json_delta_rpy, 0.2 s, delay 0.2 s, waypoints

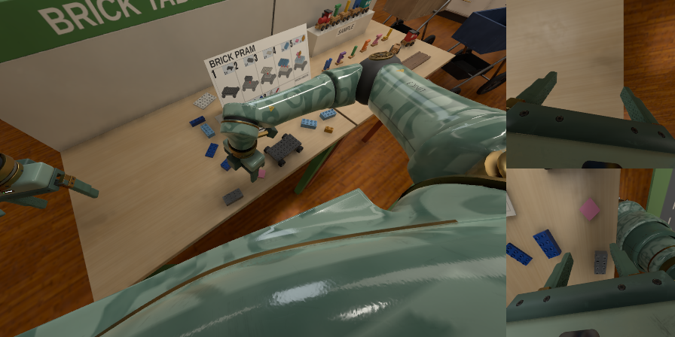R 356 -94 89, 0 -1 -100, -92 -39 1, 64. L 420 354 151, -1 0 -100, 16 99 0, 110. Base. Camera 119 -24 555, 44 -18 -88, -38 -93 0

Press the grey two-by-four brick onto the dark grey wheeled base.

{"right": {"position": {"x": -35.5, "y": 60.4, "z": -29.5}, "rotation": {"roll": 0.3, "pitch": -0.1, "yaw": -12.3}, "grip": 0.49}, "left": {"position": {"x": 0.2, "y": -0.1, "z": -0.5}, "rotation": {"roll": 0.4, "pitch": -0.4, "yaw": -0.1}}, "base": {"forward": 0.1, "left": 0.6, "turn_left": 0.0}}
